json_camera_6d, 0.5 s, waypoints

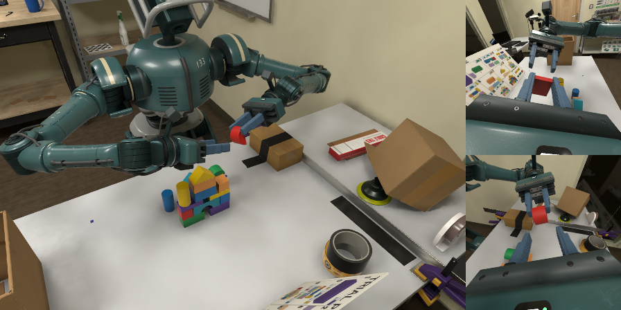R -38 -23 773, 77 -10 63, 63 17 -75, 50. L 17 -68 813, -68 58 -44, -63 -17 75, 33. Base. Camera 744, 0 -78 -63
{"right": {"position": [-0.038, -0.023, 0.773], "rotation": [0.030, -0.980, -0.195, 0.635, 0.170, -0.754], "gripper": 0.050}, "left": {"position": [0.017, -0.068, 0.813], "rotation": [-0.366, -0.794, -0.485, -0.635, -0.169, 0.754], "gripper": 0.033}, "base": [0.000, 0.000, 0.000]}

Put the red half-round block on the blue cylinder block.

{"right": {"position": [0.010, -0.033, 0.814], "rotation": [-0.002, -0.980, -0.197, 0.633, 0.151, -0.760], "gripper": 0.050}, "left": {"position": [0.018, -0.067, 0.813], "rotation": [-0.366, -0.793, -0.486, -0.635, -0.169, 0.754], "gripper": 0.000}, "base": [0.000, 0.000, 0.000]}
